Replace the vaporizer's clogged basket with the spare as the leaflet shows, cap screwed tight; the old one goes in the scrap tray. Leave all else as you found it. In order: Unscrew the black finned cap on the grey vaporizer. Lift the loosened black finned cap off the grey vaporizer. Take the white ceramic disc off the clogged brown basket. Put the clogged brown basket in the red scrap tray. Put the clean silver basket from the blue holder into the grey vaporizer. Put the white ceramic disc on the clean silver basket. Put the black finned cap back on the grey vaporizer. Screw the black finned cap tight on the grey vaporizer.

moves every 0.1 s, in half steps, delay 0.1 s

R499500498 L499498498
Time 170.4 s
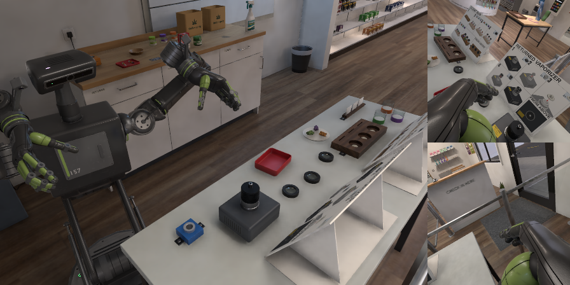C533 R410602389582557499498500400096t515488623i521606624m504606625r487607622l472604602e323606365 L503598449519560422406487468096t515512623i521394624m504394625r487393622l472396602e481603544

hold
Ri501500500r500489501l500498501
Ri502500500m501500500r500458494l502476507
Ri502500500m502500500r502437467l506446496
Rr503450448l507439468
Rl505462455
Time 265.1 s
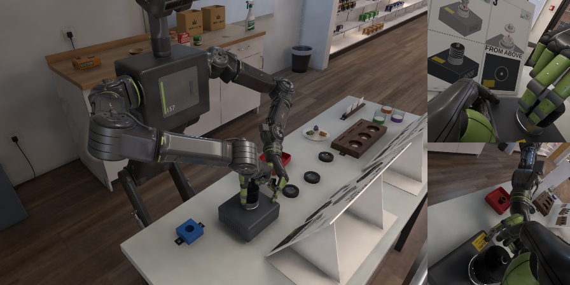C533 R524647416500600501545499589083t514498625i524596626m506596625r490540566l478539559e443580385 L534663426439553442431500572038t516488625i516414628m506457570r490460562l479461556e569627545

R484424496495494496500 L505434520504500495500t499514499i499490497m500500505r500500502l500500503
R461430486492488491500 L515438540508500490500l499499504
R443446478489482486500 L523446554512500488500l500500503
R433464475488478484500 L524450560513500487500r500500502l500500502
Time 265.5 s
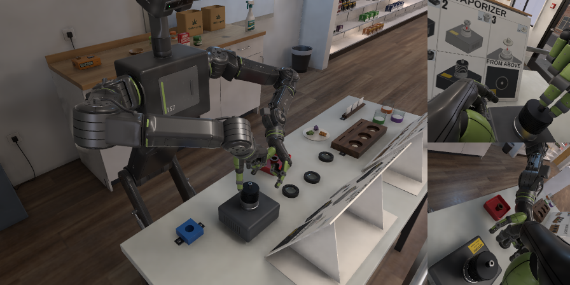C533 R517633413507600495537502593083t515498625i524596626m506596625r490540566l478539559e434573384 L538650434442560445431500572055t515501625i515405625m506457574r490460564l479460559e572615551

R431476471487476482500 L526454559513502487500
R430480469486476480500 L524460556512502488500
R432480473487478482500 L520468544510500489500r500499501
R439482476488480484500 L511480526
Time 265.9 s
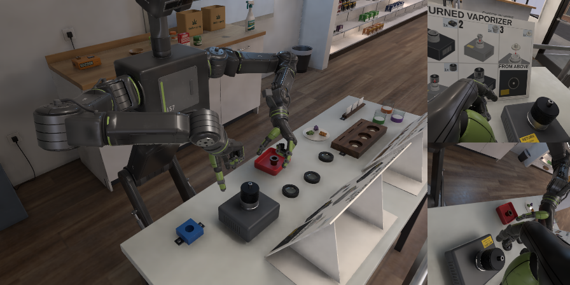C533 R505629407521597488523507597083t515498625i524596626m506596625r490540566l478539559e420574382 L543643445447568450431500572057t515502624i515404625m506457575r490460565l479461560e572605560

R454486481490484487500 L504490511502502496500e500482507
R471492487494490494500
R485494495498494497500
R496496500499498498500
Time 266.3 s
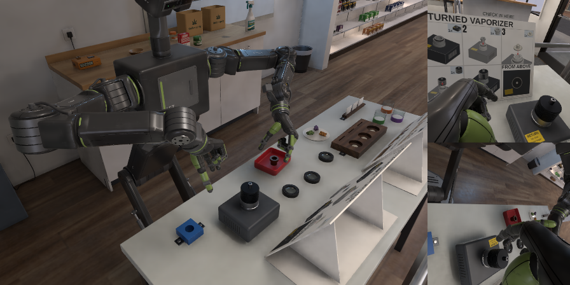C533 R496626403531594485513511599083t515498625i524596626m506596625r490540566l478539559e407575382 L544641447449571451431500573057t515502624i515404625m506457575r490460566l479461560e572601563

R498498501
hold
hold
hold
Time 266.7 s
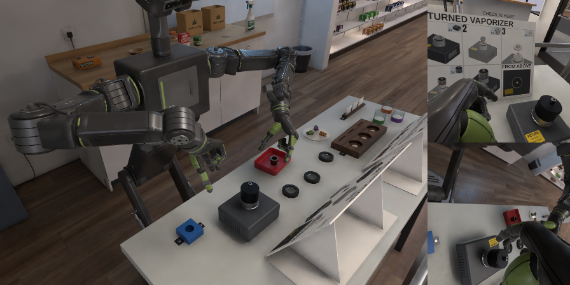C533 R496626403531594485513512598083t515498625i524596626m506596625r490540566l478539559e407575382 L544641447449571452431500573057t515502624i515404625m506457575r490460566l479461560e572601563

hold
hold
hold
hold
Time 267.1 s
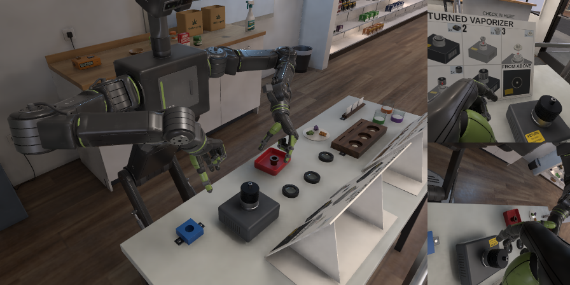C533 R496626403531594485513512598083t515498625i524596626m506596625r490540566l478539559e407575382 L544641447449571452431500573057t515502624i515404625m506457575r490460566l479461560e572601563

done
